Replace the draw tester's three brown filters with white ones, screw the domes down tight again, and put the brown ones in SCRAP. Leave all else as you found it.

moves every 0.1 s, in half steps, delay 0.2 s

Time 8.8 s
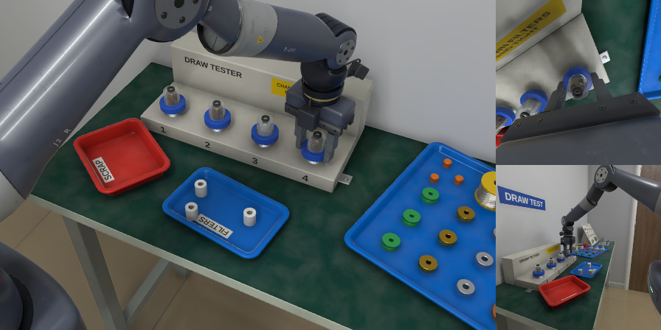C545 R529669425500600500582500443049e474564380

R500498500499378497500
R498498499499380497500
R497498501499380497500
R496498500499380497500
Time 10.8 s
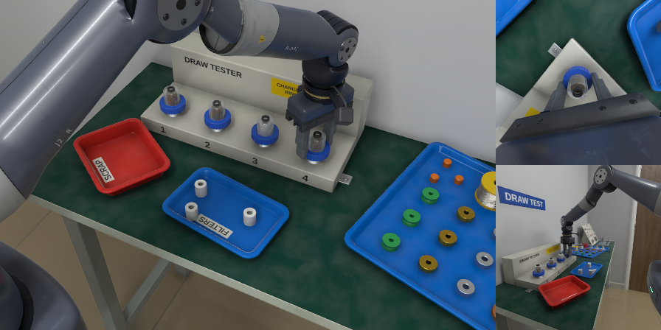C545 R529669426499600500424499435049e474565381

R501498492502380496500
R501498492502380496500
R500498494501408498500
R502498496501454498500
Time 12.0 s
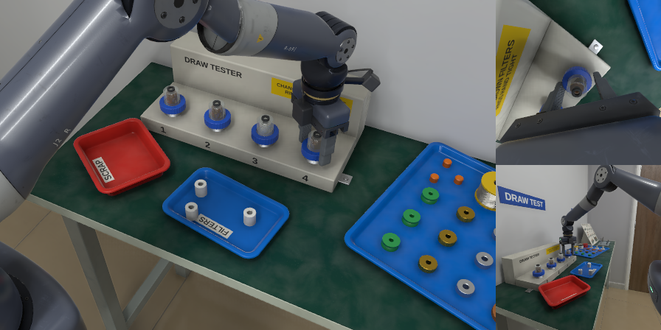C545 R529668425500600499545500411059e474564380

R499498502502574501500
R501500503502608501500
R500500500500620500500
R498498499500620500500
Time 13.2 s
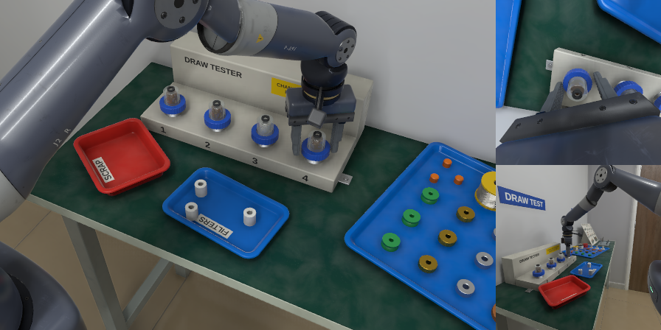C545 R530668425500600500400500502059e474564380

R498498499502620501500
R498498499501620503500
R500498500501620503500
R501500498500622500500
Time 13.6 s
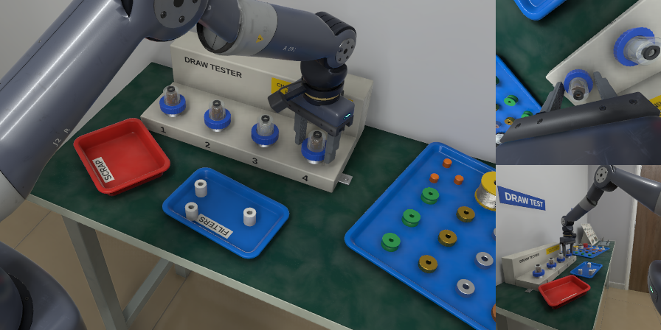C545 R529668425500600500439500579059e474564380

R499500497500622500500
R498498499502618501500
R498498499502618501500
R499498497500620500500
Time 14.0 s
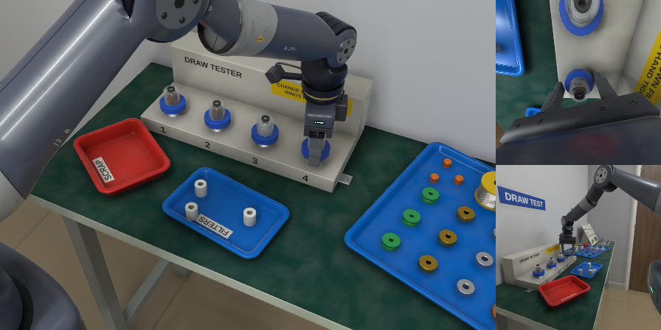C545 R529669425500600500525500597059e474564380

R499498497500620500500
R498498499502618501500
R498498499502618501500
R501498498502620501500
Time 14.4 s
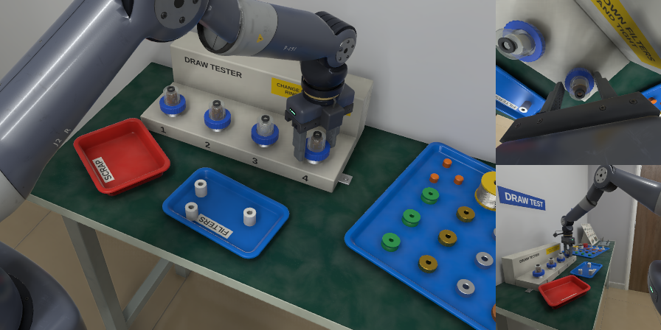C545 R529669425500600500591500541059e474564380

R501498498500620500500
R498498499500592500500
R498498499500544500500
hold
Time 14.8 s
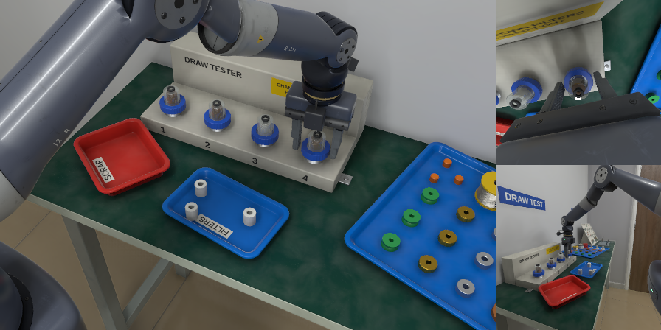C545 R530668425500600500589500454059e474564380

hold
hold
R498500499500500500487
hold
hold
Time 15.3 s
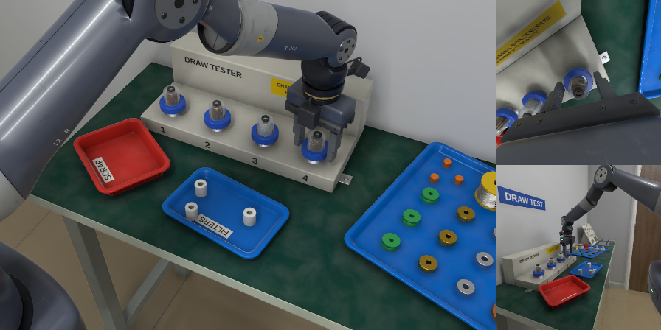C545 R530668425500600500578500438059e474564380

hold
R498498499500474500500
R498498499500426500495
R498498499500392500500
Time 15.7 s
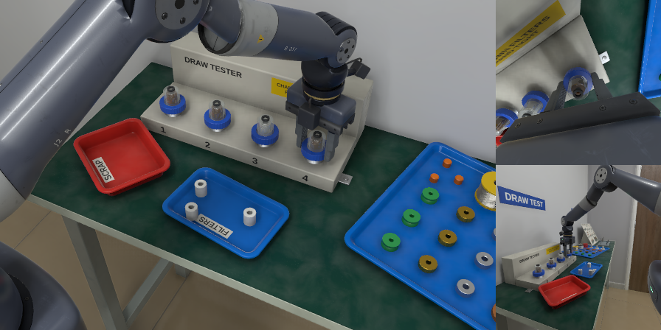C545 R530669425500600499578500438050e474564380

R498498499500382500500
R497496501500380500500
R496498500500378500500
R496498500501380498500
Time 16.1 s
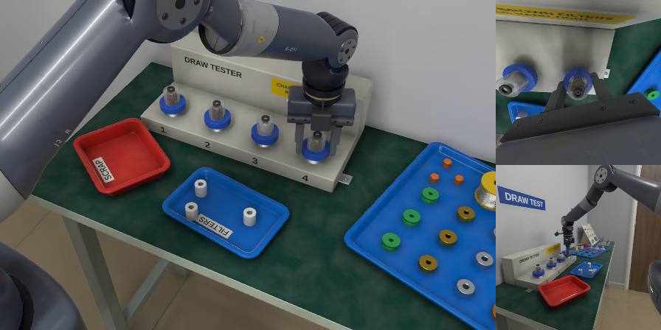C545 R530669425500600500600500502049e474564380

R496496500499380497500
R494496500499380497500
R494496500501378498500
R494498500500378500500
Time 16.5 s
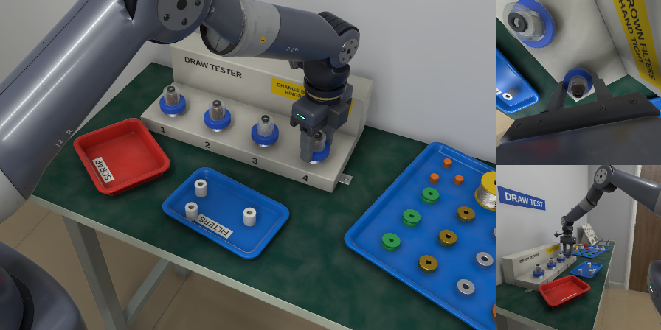C545 R530668425500600500561500579049e474564380

R494498500498380499500
R493498497499380497500
R493498497501380498500
R493498497498378499500
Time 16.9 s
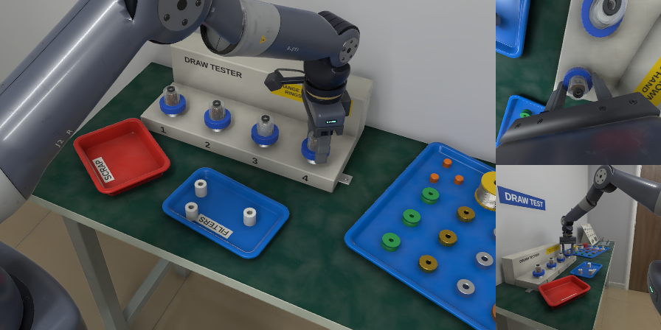C545 R530668426500600500475500597049e474565380

R493498495498378499500
R493498495498380499500
R493498495497380497500
R496498494497380497500
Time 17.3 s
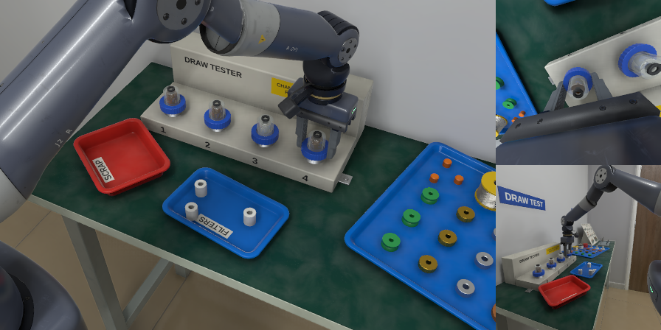C545 R530668426499600501409499540049e474564380

R496498494499378497500
R496498494499378497500
R498498495500380496500
R498498495500380496500
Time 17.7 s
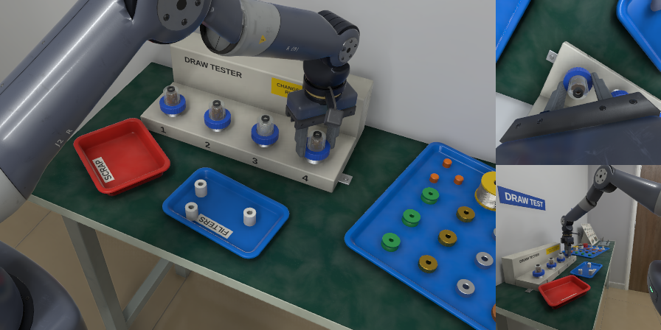C545 R530668426499600500412499453049e474565380

R498496495500380496500
R500496496502380496500
R499496497502380496500
R499498497502406496500
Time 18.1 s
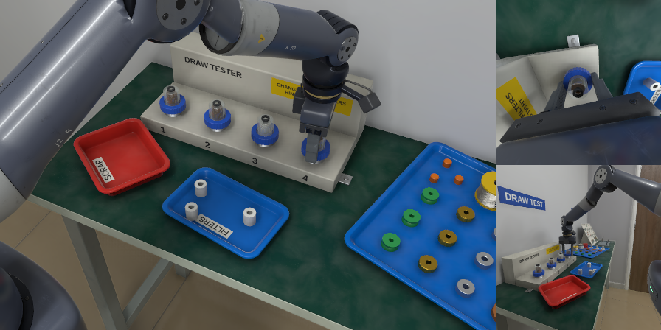C545 R529668426499600499470499405049e474564381

R499498497501454498500
hold
hold
R499498497501500498510
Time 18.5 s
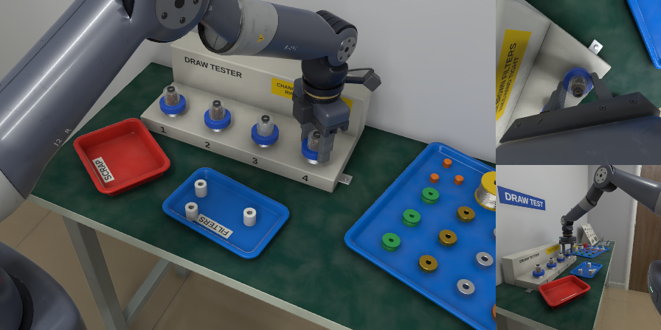C545 R529668425500600499542500409049e474564380

hold
hold
hold
R500498500502508501500
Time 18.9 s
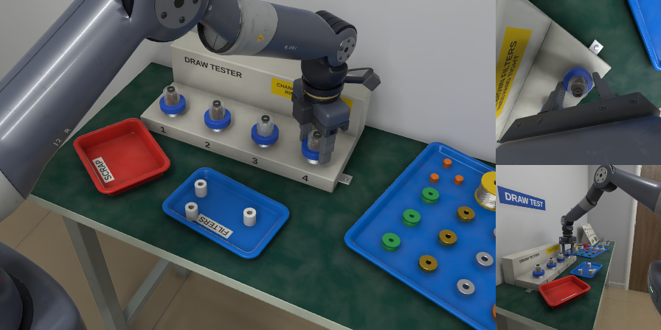C545 R529668425500600499544500410059e474564380

R500498500502550501500
R499498497500594500500
R498498499500614500500
R498498499502620501500
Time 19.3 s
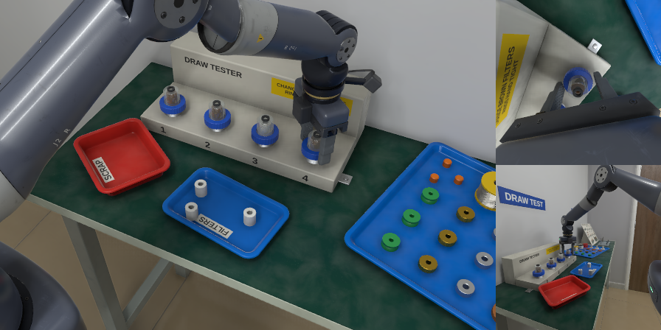C545 R530668425500600500538500407059e474564380

R500500500502620501500
R501498498500620500500
R499498497500620500500
R498498499502620501500
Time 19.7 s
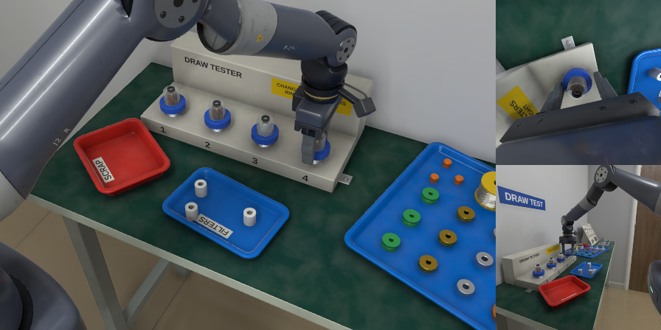C545 R530668425500600500446500416059e474564380

R498498499502620501500
R499500497502620501500
R499498497502618501500
R498498499501620503500
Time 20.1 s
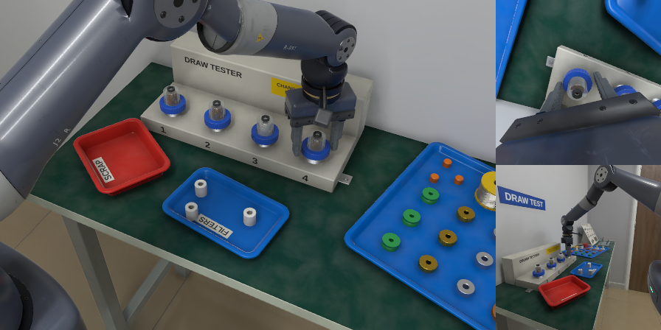C545 R530668426500600500402500480059e474564380

R500498500501620503500
R501500498500620500500
R499498497500620500500
R498498499502618501500
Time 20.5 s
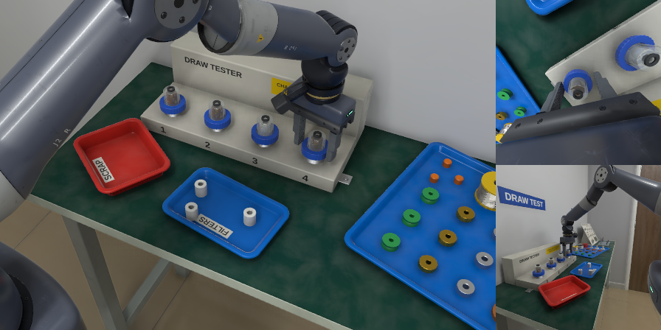C545 R530668426500600500431500572059e474564380

R498498499502620501500
R498498499502620501500
R498498499500620500500
R499498497500620500500
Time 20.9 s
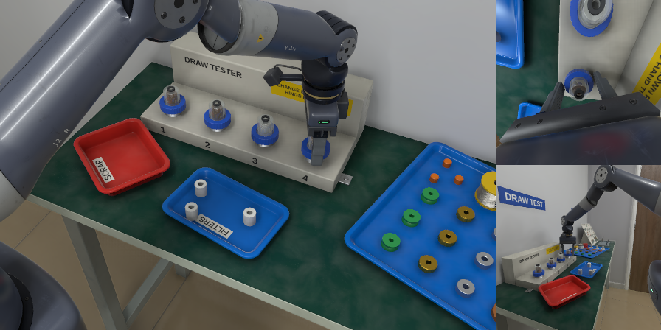C545 R530668425500600500513500599059e474564380

R499498497502620501500
R501498498502620501500
R500500500502620501500
R498500499500618500500
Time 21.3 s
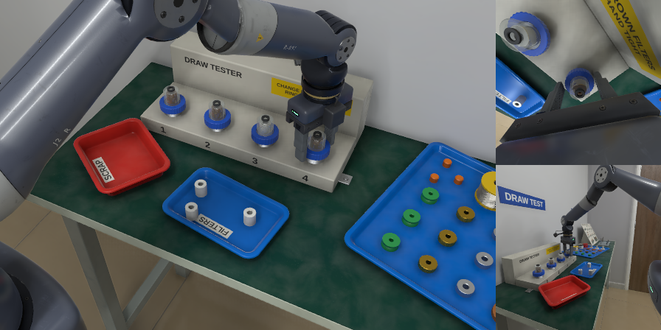C545 R529668425500600500586500552059e474564380

R498498499500620500500
R498498499502612501500
R499498497502570501500
hold
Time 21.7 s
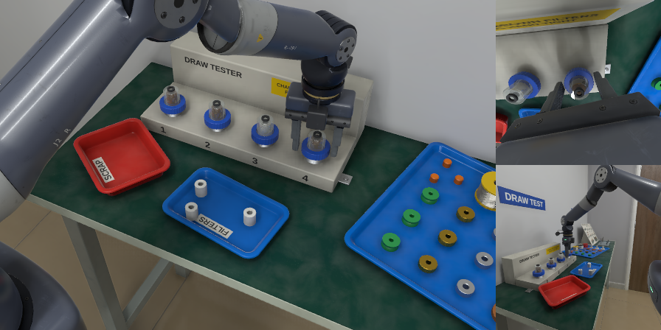C545 R530668425500600500593500464059e474564380

hold
hold
R498498499500500500486
hold
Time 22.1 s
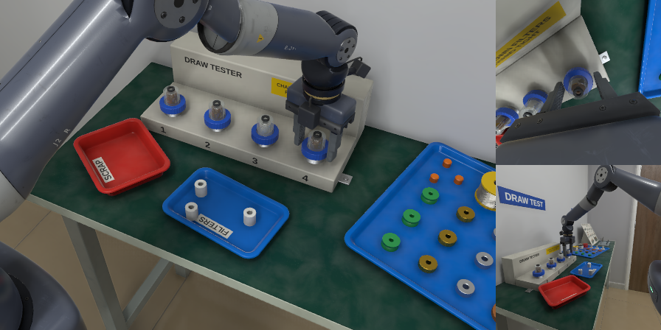C545 R530668425500600500578500438059e474564380

hold
hold
R498498499500472500500
R498498499500424500495
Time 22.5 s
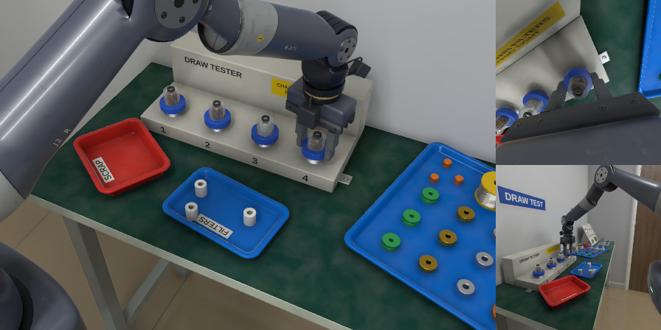C545 R530668425500600500578500438049e474564380

R498498499498392499500
R498498499499382497500
R497498501499380497500
R497498501499380497500
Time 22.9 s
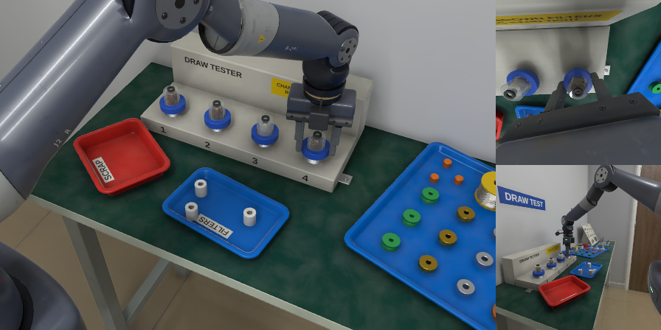C545 R530668425500600500600500491049e474564380

R497498501499380497500
R496498500499380497500
R496498500501378498500
R494498500501380498500
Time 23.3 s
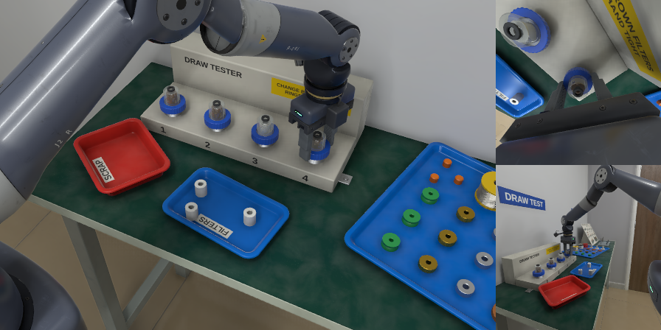C545 R530668425499600500569501572049e474564380

R494498500501378498500
R494498500501378498500
R494498498501380498500
R493498497501378498500
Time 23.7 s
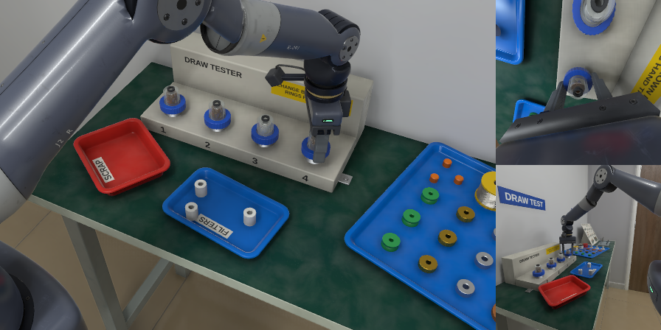C545 R530668426499600500486500599049e474564380

R493498497500380500500
R493498497500380500500
R493498495498380499500
R495498496498378499500
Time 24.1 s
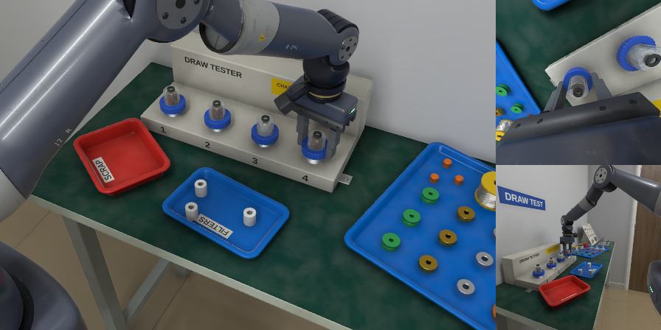C545 R530668426500600500420500560049e474564380

R495498496498380499500
R496498494499378497500
R496498494499380497500
R498496495499380497500
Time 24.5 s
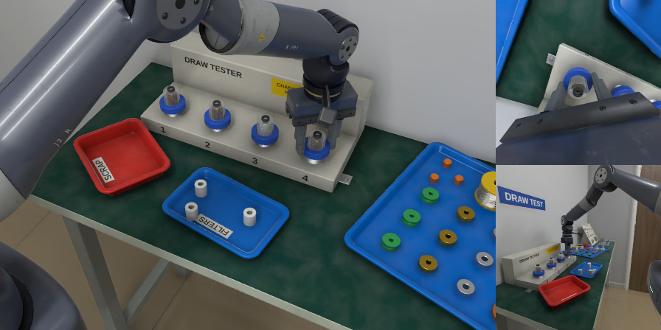C545 R530668426499600500407499464049e474564380

R498496495499378497500
R500496496500378496500
R500494496500380496500
R499494497501380498500
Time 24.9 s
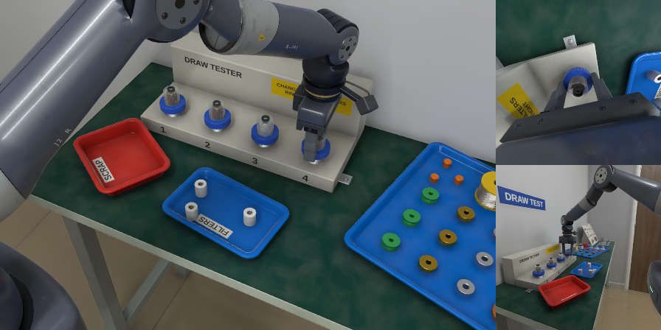C545 R529668426499600500460499408049e474564380

R499494497501406498500
R499494497501454498500
hold
hold
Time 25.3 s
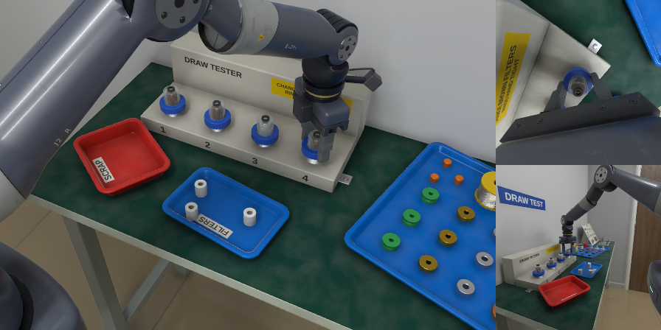C545 R529668425499600499543500410049e474564380

R498498499500500500500
hold
hold
hold
R498498499500500500510
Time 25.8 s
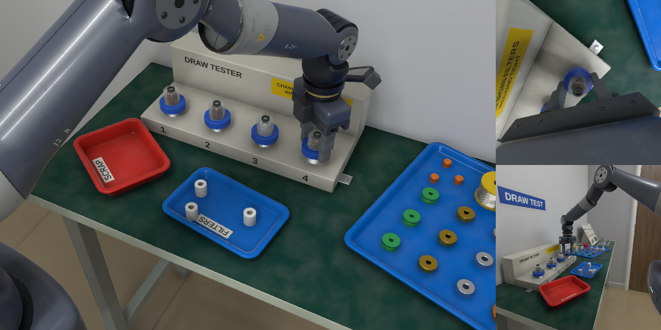C545 R529668425499600499545500411049e474564380

hold
hold
hold
R501498498501504498500
R501498498503542499500
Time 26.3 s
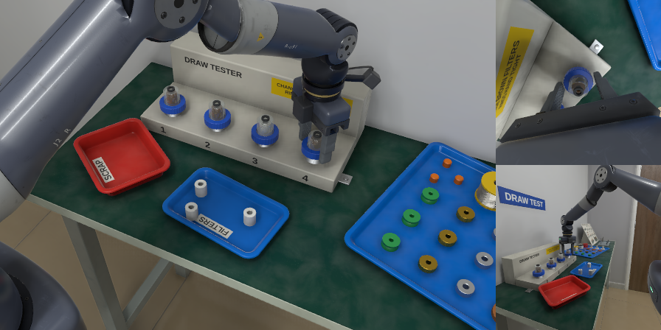C545 R529668426499600499545500411059e474564380

R501498498503588499500
R499500497500612500500
R498500499500618500500
R498500499502620501500
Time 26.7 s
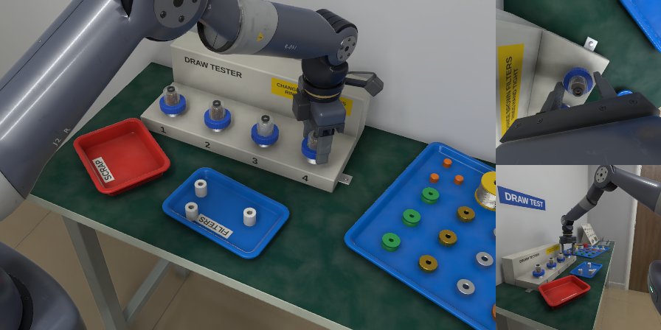C545 R530668425500600500514500401059e474564380

R498498499502620501500
R499498497501620503500
R499498497499620502500
R499498497500620500500
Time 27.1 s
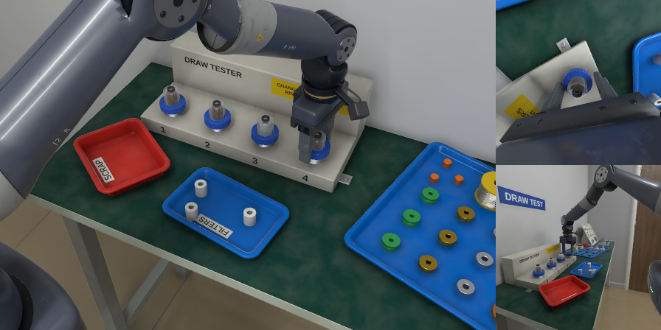C545 R530668426500600500432500427059e474564380

R500498500500620500500
R500498500502620501500
R498500499502620501500
R498498499502620501500
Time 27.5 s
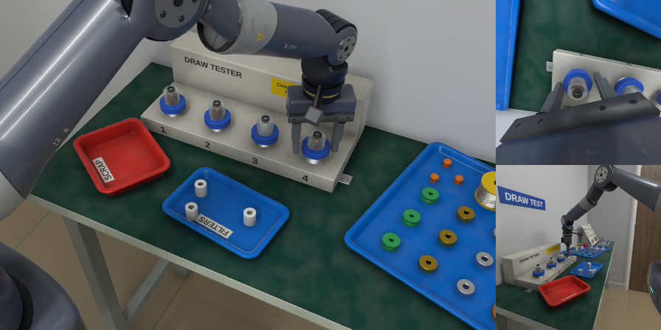C545 R530668425500600500400500508059e474564380

R498498499500618500500
R499498497500580500500
R499498497500532500500
hold
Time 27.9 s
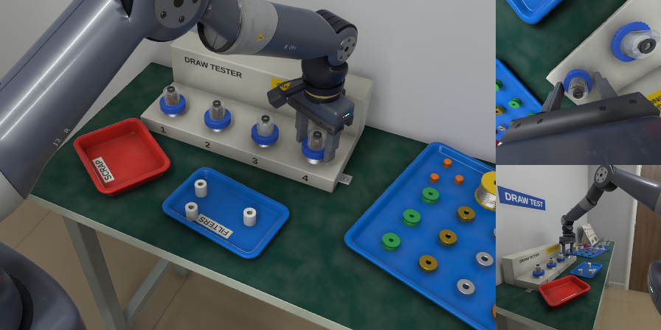C545 R530668426500600500444500583059e474564380

hold
R498498499500500500486
hold
hold
hold
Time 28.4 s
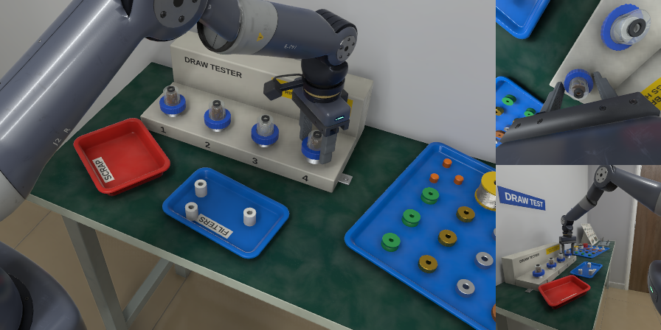C545 R530668425500600500456500590059e474564380

R500498500502496501500
R500498500500458500495
R500498500500412500500
R500498500500386500500
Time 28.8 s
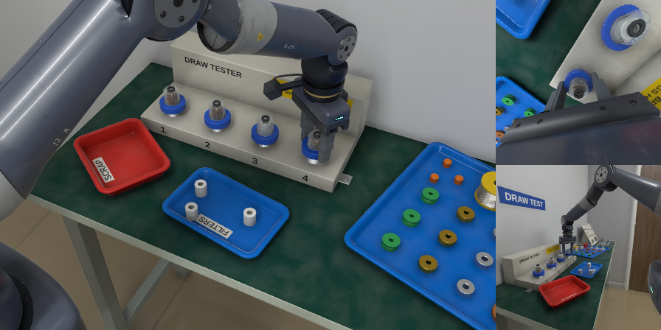C545 R529668425500600500455500590049e474564380

R500498500500380500500
R500498500500378500500
R497498501501380498500
R498498499501380498500
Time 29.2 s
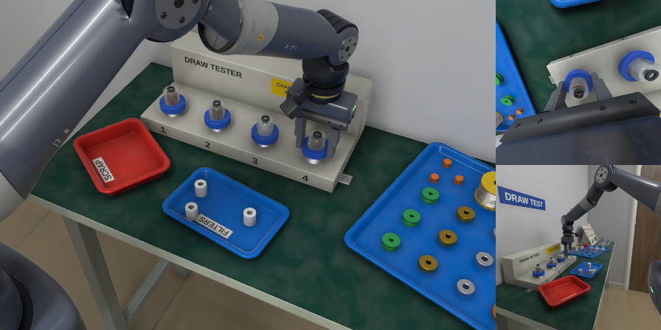C545 R530668425500600500411500545049e474564380

R497498501500378500500
R497498501498380499500
R496496500498380499500
R496496500500378500500
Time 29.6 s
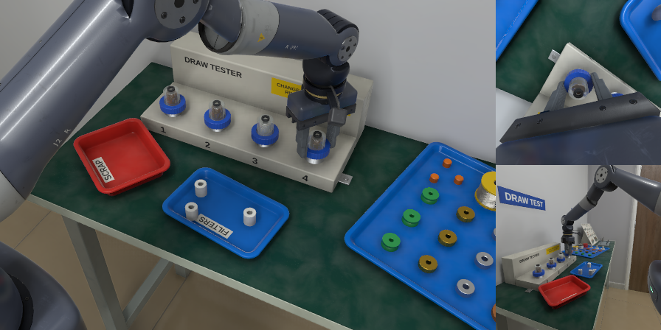C545 R530667425500600500409500458049e474564380

R496496500500378500500
R496496500500378500500
R494496498500384500500
R496498498500420500500
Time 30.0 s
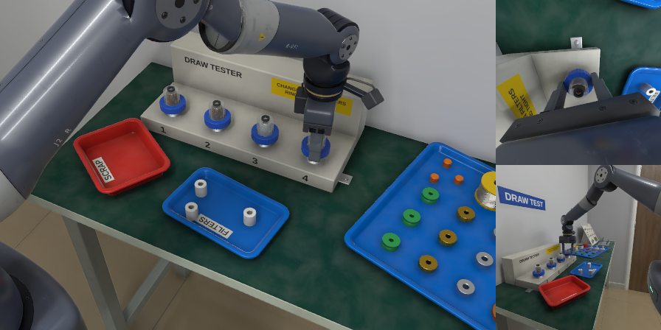C545 R530667426500600500488500401049e474564380

R496500498500468500500
hold
hold
R496498498500500500510
